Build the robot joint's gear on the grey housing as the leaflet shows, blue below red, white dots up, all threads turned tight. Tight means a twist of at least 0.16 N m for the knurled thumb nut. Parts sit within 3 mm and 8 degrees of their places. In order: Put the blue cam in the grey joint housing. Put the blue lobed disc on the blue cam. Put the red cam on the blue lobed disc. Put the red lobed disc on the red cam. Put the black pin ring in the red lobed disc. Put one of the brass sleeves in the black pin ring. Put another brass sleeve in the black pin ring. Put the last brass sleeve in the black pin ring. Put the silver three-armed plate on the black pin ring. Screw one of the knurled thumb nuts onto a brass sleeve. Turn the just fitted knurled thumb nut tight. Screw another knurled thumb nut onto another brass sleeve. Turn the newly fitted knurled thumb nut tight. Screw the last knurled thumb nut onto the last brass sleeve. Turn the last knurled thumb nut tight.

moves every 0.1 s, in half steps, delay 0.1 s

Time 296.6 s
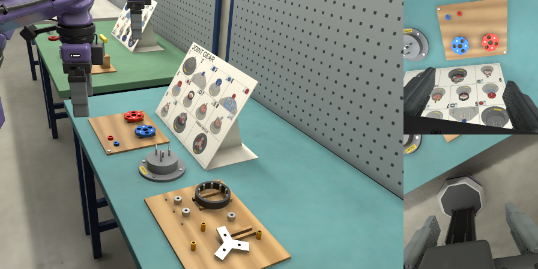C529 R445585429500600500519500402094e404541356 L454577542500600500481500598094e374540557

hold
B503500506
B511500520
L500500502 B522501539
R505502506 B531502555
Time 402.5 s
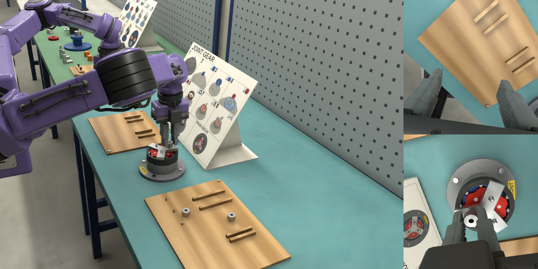C529 R484641488500600500411500455020e471562410 L433629541500600500592500461076e365575590

R500498502502674500500
R502500502502674500500
R502500504502674500500e498496502
R502500502502674500500
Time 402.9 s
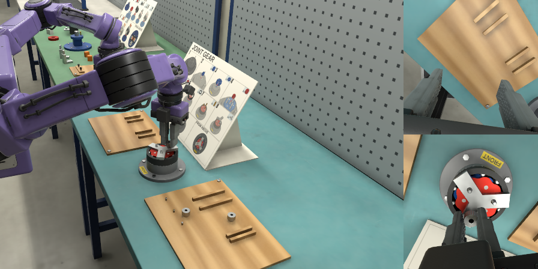C529 R484641488500600499414500552020e471562410 L433629541500600500592500461076e365575590

R502500502500674500500
R502498502500674500500
R502498502500676500500
R504498502500676500500
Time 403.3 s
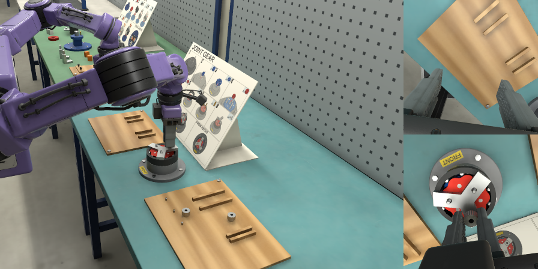C529 R484641489500600500476500597020e471561410 L433629541500600500592500461076e365576590

R504498502500676500500
R504498500500674500500
R502498500500674498500
R502498500500674500500
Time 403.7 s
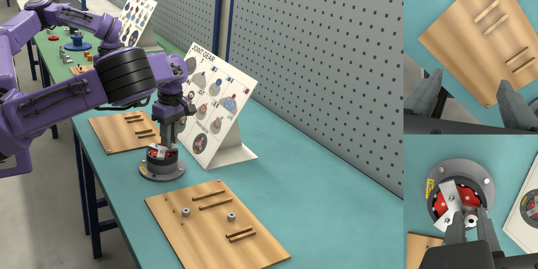C529 R484641489499600500570500572020e471561410 L433629541500600500592500461076e365576590

R502498500500674500500
R502498500500666500500
R502498500500624500500
R502498500500576500500
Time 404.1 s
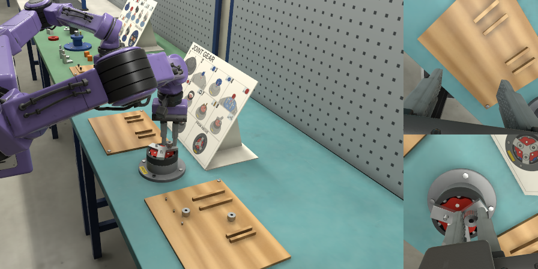C529 R484641489500600500600500502020e471561410 L433629541500600500592500461076e365576590

hold
hold
hold
hold
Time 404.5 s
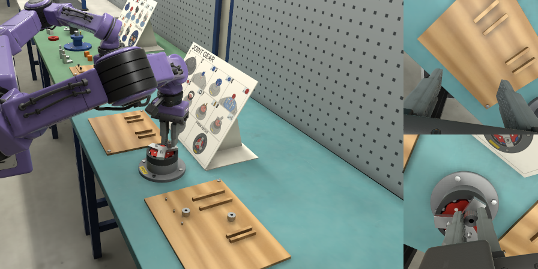C529 R484641489500600500595500469020e471561410 L433629541500600500592500461076e365576590

hold
R500498500500450500510
R500498500500400500505
R500498498500354500500
R500500498500336500500
